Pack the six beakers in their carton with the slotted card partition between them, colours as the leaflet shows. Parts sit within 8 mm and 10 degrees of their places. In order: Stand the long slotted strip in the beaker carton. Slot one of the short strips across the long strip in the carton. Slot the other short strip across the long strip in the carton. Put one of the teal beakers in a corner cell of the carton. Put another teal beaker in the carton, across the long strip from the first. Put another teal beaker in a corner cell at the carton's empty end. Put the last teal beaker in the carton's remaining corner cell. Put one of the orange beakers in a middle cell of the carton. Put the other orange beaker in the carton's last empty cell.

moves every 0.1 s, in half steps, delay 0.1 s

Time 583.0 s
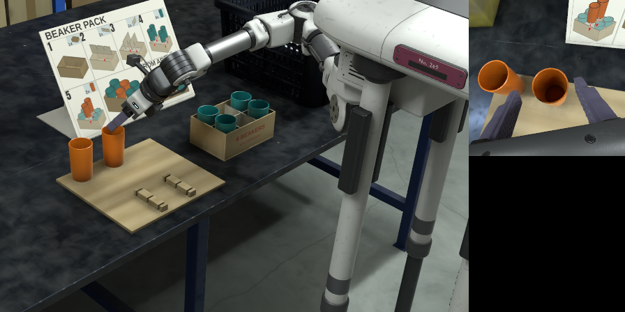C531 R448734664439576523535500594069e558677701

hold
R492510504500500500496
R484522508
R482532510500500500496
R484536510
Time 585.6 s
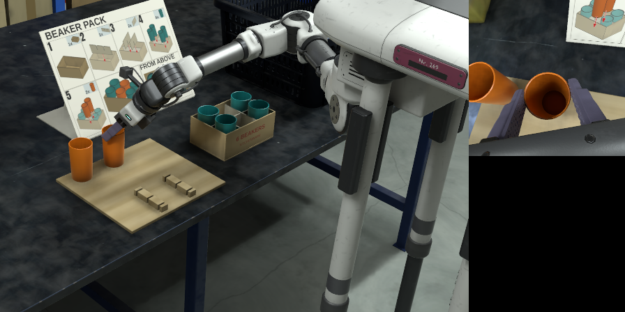C531 R443743667439576523535500594055e554684701

R508426506500504500500e510452498
R518410511500510500500e518446497
R535414523500518500500e530446499
R549426537500526500500
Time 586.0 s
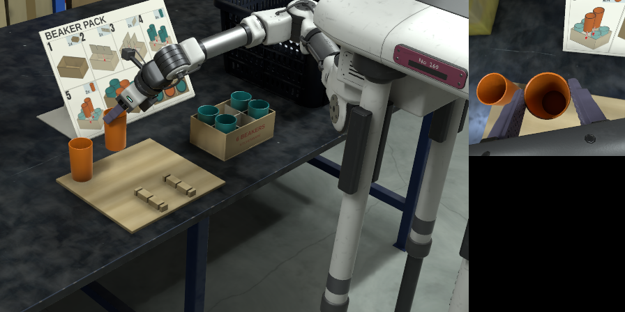C531 R445732668440576524537500593055e557675701

R559452544500532500500
R565474548500536500500
R567490550500536500500
R567496550500536500500
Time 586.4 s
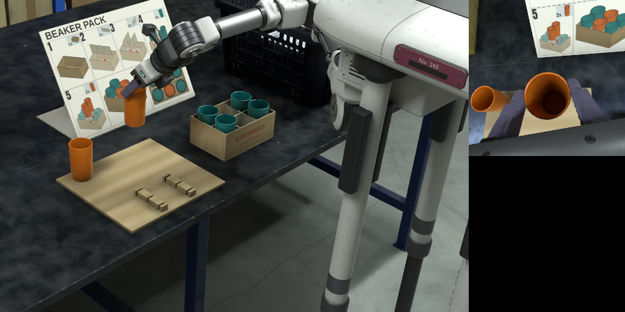C531 R457718677447576537558500582055e566667701

R567502548500536500500
R567502546500536498500
R569500546500536498500e538486499
R569500546500536500500e540484497
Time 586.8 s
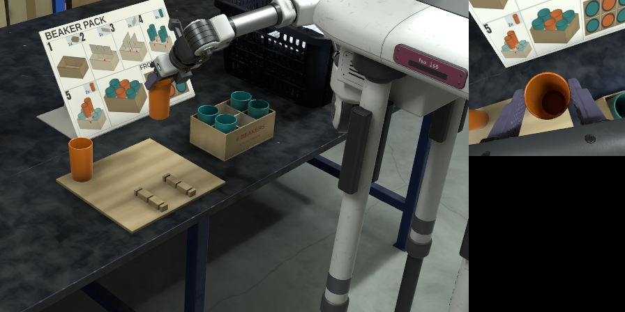C531 R472718687459576550577500564055e575665702

R569500548500536500500
R569500548500536500500
R569500546500536500500
R569500546500536498500
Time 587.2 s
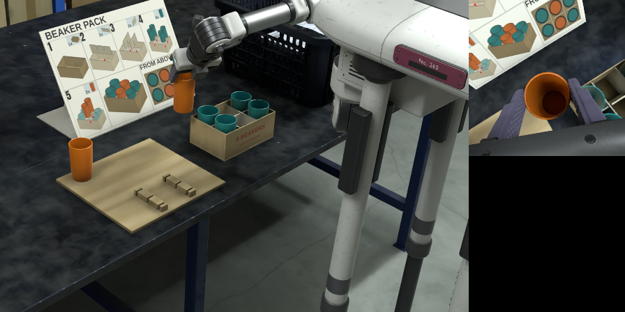C531 R485718696471576558590500544055e584663701

R569500544500536498500
R569500544500536500500
R565500542500534500500
R561500540500530500500
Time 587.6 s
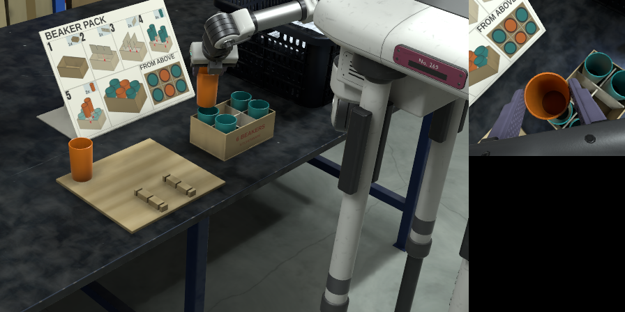C531 R502718707490576564599500516055e592662700

R547500531500524498500
R533500519500518498500
R516500510
hold
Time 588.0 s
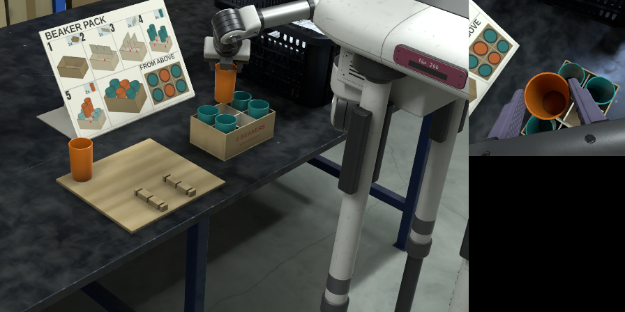C531 R511718713501576565600499499055e597662699

hold
hold
R498520500500500502500
R498540500500498504500
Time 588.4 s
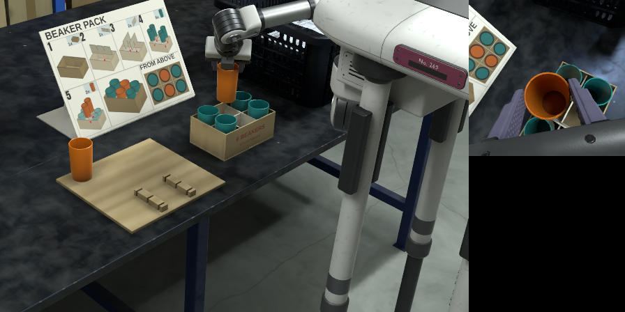C531 R513718714503576565600499496055e597662699

R500554500
R500560500
R500566500
R500568500
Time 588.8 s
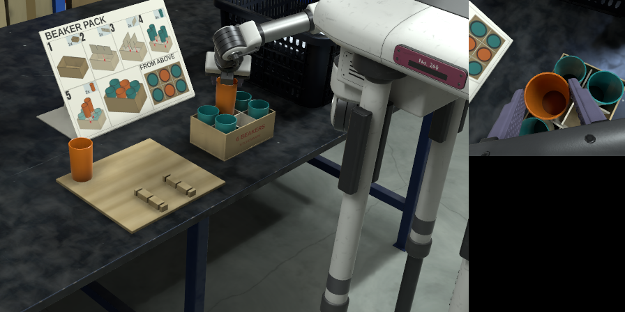C531 R513728714501576565600501497055e597667701

R500560500
R500550498
R500534498
R500524500
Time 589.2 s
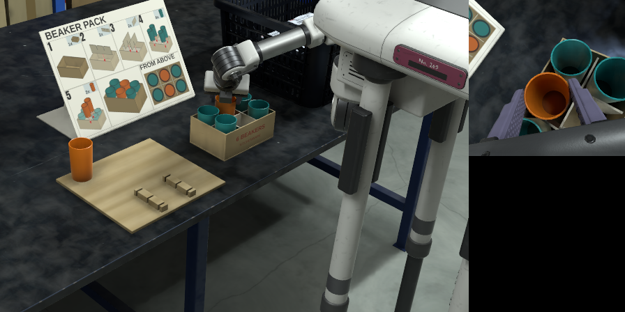C531 R513742714501576565600501497055e595674703

R500512500
R500506500500500500510
R500500500500500500508
hold
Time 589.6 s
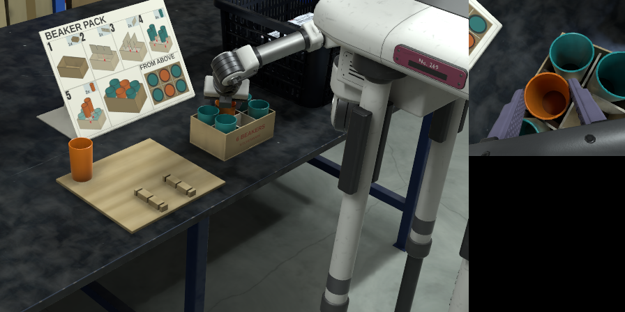C531 R513744714501576565600501497055e595676703

hold
hold
R500500500
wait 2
R500478500
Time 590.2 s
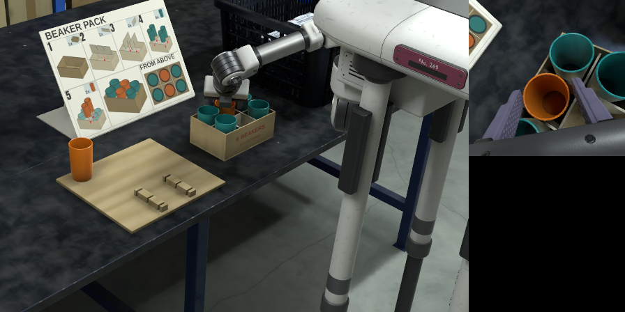C531 R513744714501576565600501497063e595676703

R496454498500498500500
R482438485500490500500
R461438469500482500500
R443458456500472500500
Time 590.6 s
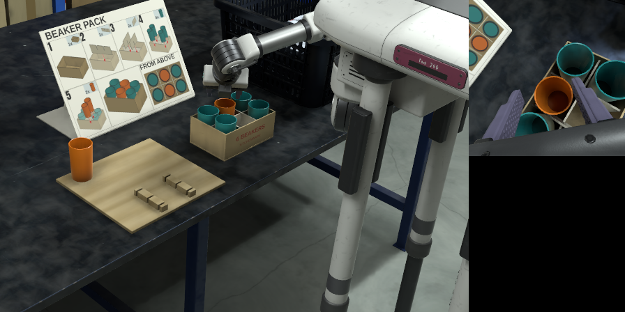C531 R510734712498576565600501502063e595671702

R431484448500466500500
R426496444500464498500e450492503
R426498442500464500503e448492501
R426496442500464500500
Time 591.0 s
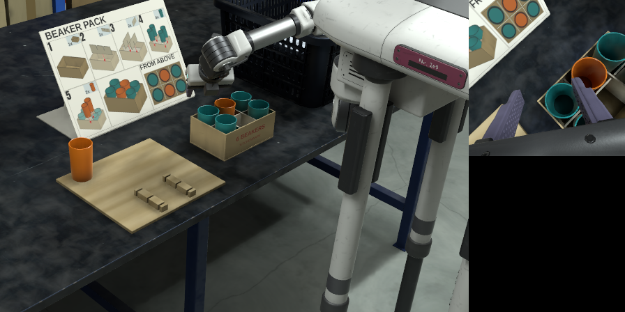C531 R497731702485576563597500523063e587668703

R428498442500464500500
R428498442500464500500
R428496442500464500500
R428496442500464500500
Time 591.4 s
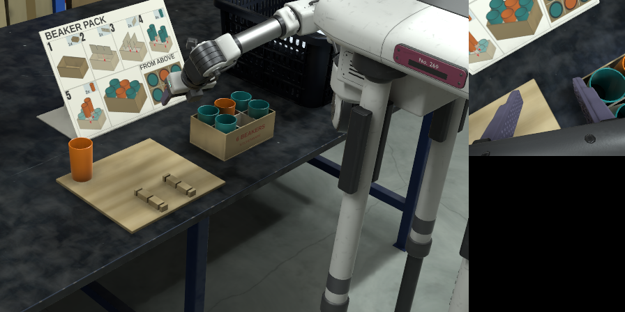C531 R480730688467576556586500551066e576668703

R428496442500464500500
R428496440500464500500
R428496440500464500500
R428496440498464502500
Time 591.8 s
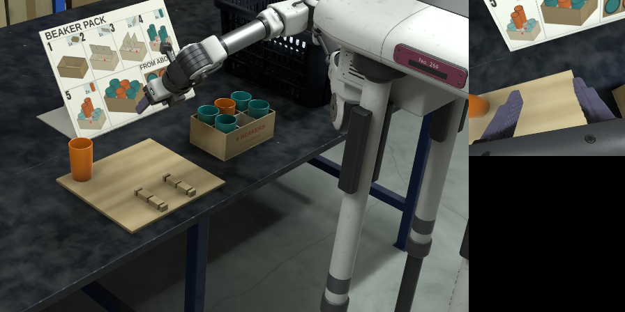C531 R465729675454577545570500572066e565669702

R430496440498464502500e456504489
R430496440500464500500e454500487
R430496440500462500500e454502485
R430498440500464500500
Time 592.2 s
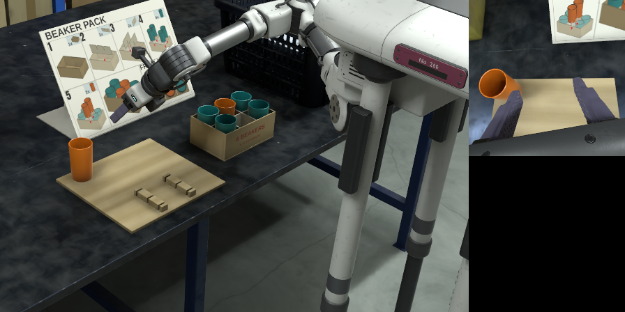C531 R449728663444577531548500588066e554670699

R432498440500464500503
R438508442500468500500
R445518452500474502500
R461528467500486502500
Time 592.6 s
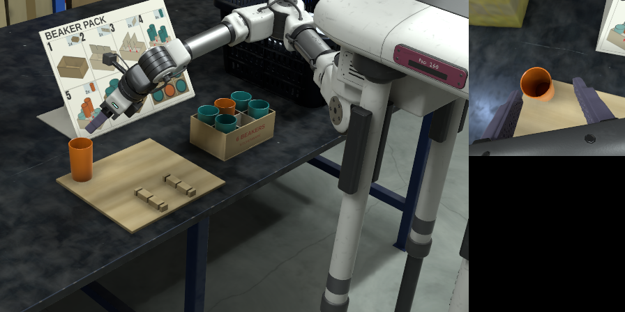C531 R437729652439577518528500596066e544672696

R479528481500494500500
R492518490
R498506498
hold
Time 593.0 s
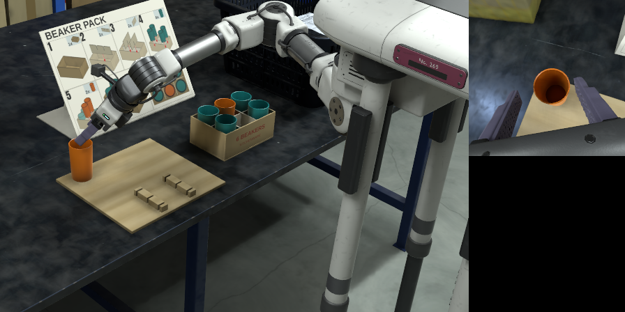C531 R431734646437577513521500598069e538676693

hold
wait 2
R488520506500500500496
R478540513
R478546513500500500496
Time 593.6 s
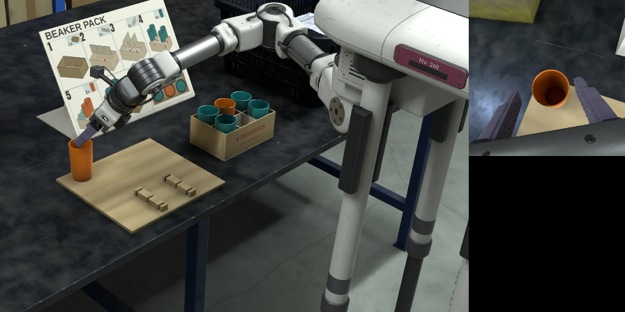C531 R430735647437577513521500598069e538677693

R484538506
R492522502500500500496
hold
R500500500500500500496
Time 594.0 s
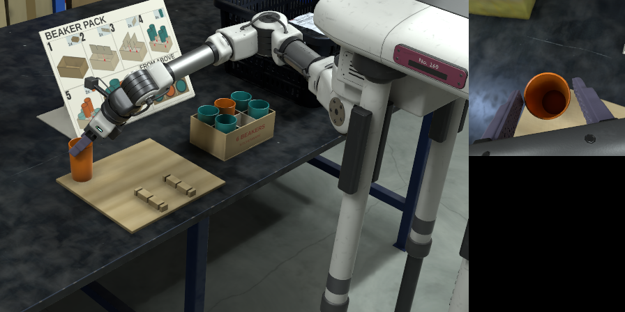C531 R427743649437577513521500598065e536682693

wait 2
R500500500500500500496
hold
R500500500500500500496
hold
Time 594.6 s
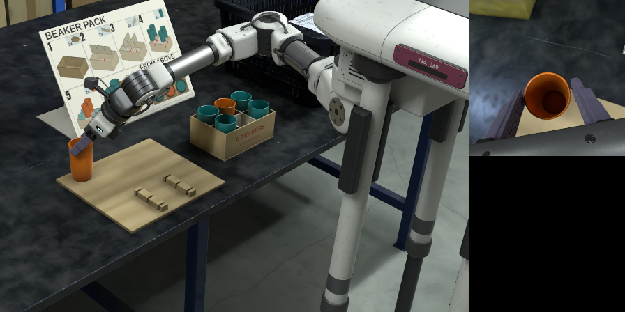C531 R427743649437577513521500598061e536682693

R500500500500500500496
hold
R500500500500500500496
hold
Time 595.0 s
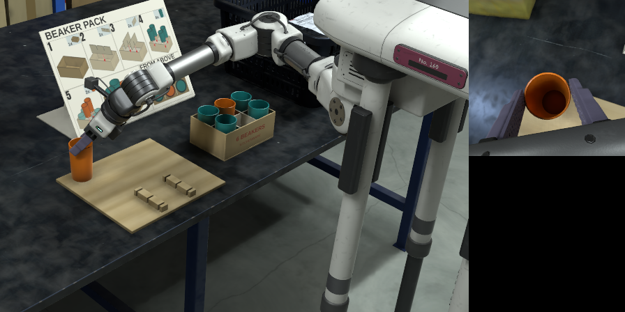C531 R427743649437577513521500598054e536682693

R500500500500500500496
hold
R500500500500500500496
R500500500500500500505
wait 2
R500476500
R502448502e506466500
R512420508e522446505
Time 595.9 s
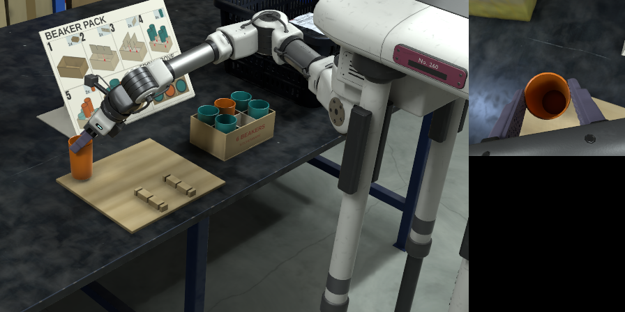C531 R427740649437577513521500598054e536681693

R526406513500498500500
R549412525500496500500
R567430538500494500500
R583458548500494500500
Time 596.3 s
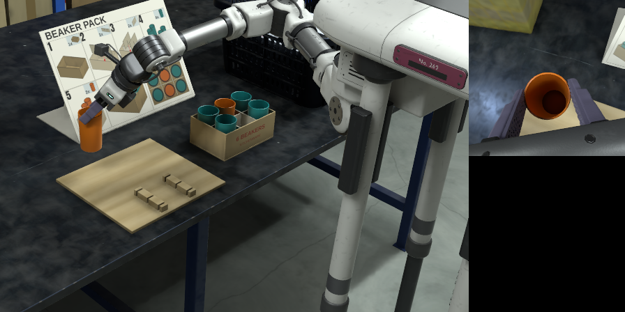C531 R434722653437577512519500598054e544670695

R591480551500494500500
R596494553500492500500
R596498553500492500500
R598502555500492498500
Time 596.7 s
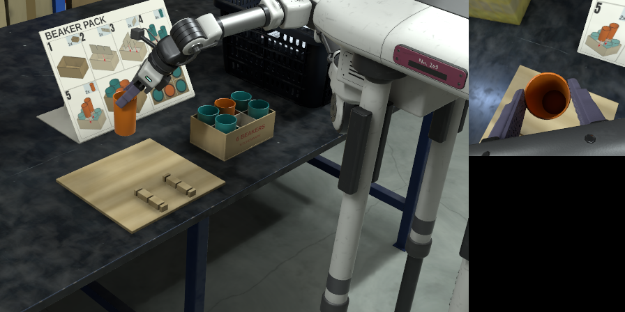C531 R454717664436576509514500599054e567668702

R598502553500492498500e626506500
R598502553500492500500e628508490
R596502553500492500500
R596502553500492500500
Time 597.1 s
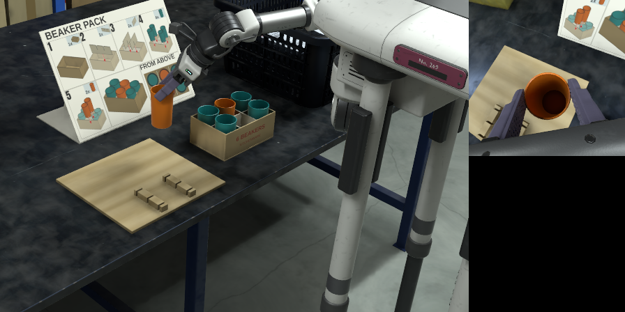C531 R472718673436576506509500600054e594670702

R596502555500492498500
R596500555500494498500
R598500553500494498500
R598502553500492500500
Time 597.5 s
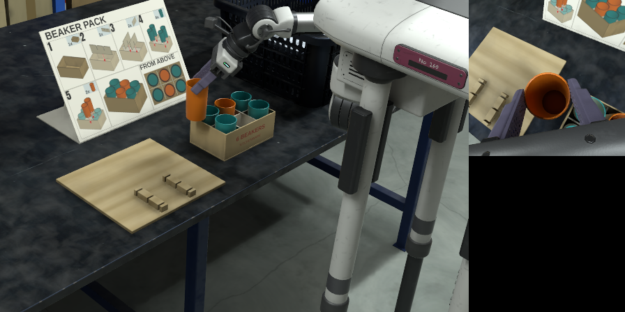C531 R495717686436577502503500600054e620675695

R596502553500492500500
R589502550500492498500
R581500546500494498500
R563500536500494500500
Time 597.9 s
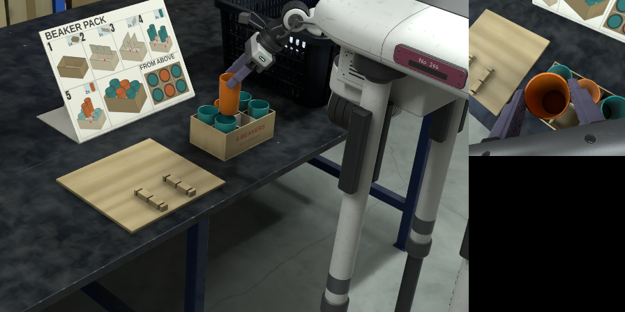C531 R515718697436577498497500600054e639684684

R543500523
R520502511
R506500504
hold
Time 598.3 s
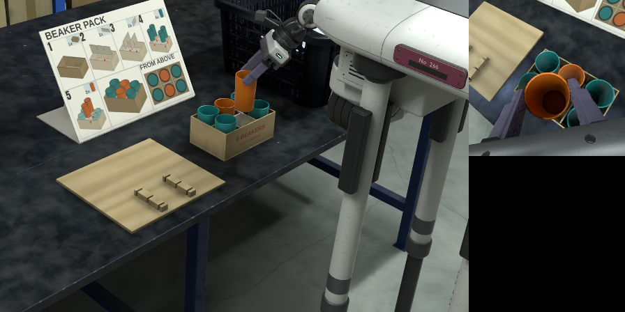C531 R523718701435576496495500600054e646688678

hold
R498520500500500498500
R496540500
R496554500
R500560500
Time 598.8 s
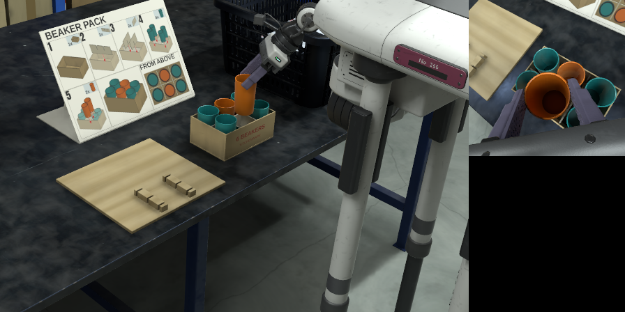C531 R522722701436577496495500600054e645689678

R502566500
R500566500
R500560500
R500548500
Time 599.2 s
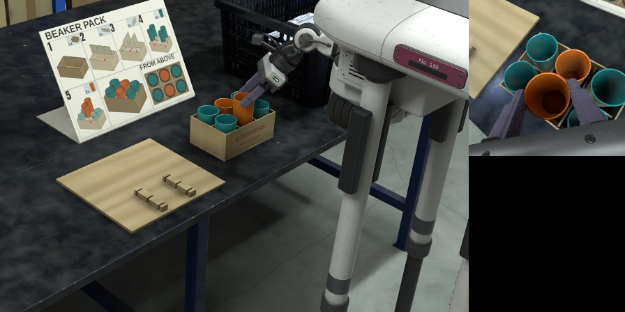C531 R522735701436577496495500600054e646696677

R502534500
R502524500
R500514500
R500506500500500500510
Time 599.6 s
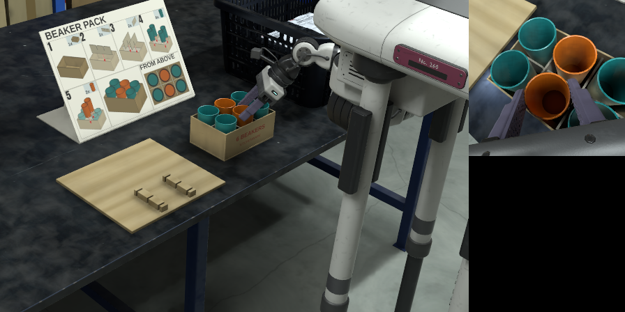C531 R522744701436577496495500600054e646700676

hold
hold
hold
hold
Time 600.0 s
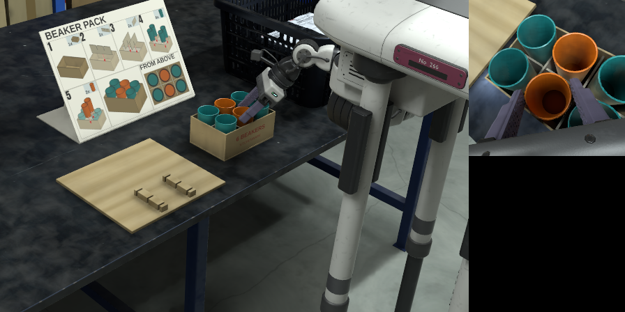C531 R522744701436577496495500600059e646700676

hold
R500478500
R500452500500500500504
R504426500
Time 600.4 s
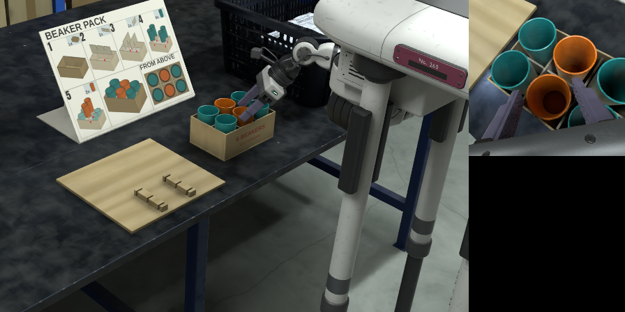C531 R522741701436577496495500600067e646700676

R510408502500500500517
R524402501
R536406501500500500521
R542416503
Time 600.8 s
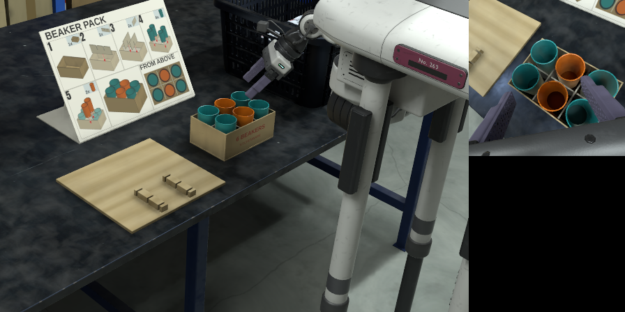C531 R525725701436577497495500600085e647691676

R542426503500500500511
R532446501
R522464501
R510482502
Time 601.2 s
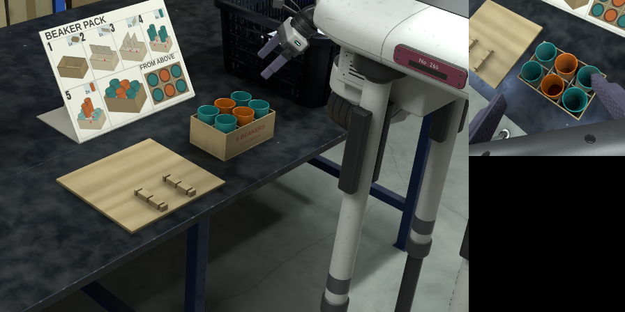C531 R534708702436577497495500600109e652685671

hold
R500500500
hold
hold
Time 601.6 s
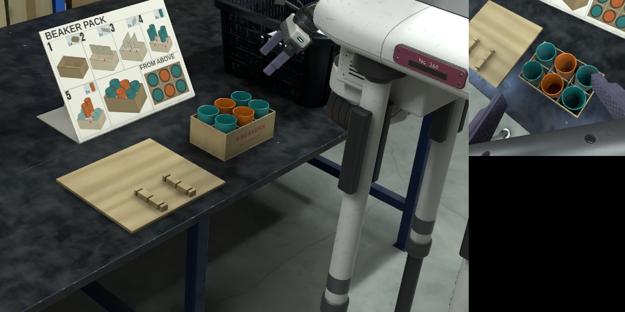C531 R535707702436577497495500600109e652685670

hold
hold
hold
hold
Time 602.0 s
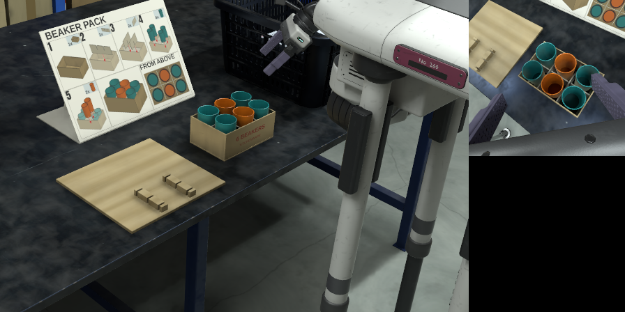C531 R535707702436577497495500600109e652685670

hold
hold
hold
hold
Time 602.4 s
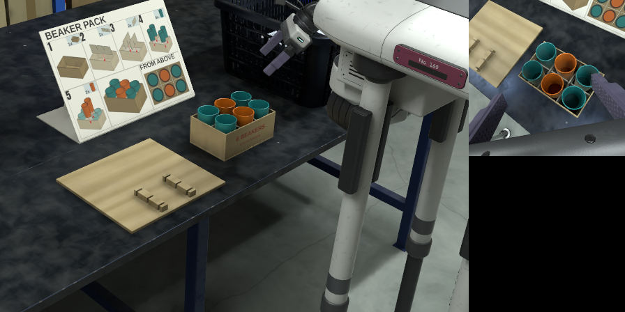C531 R535707702436577497495500600109e652685670

done
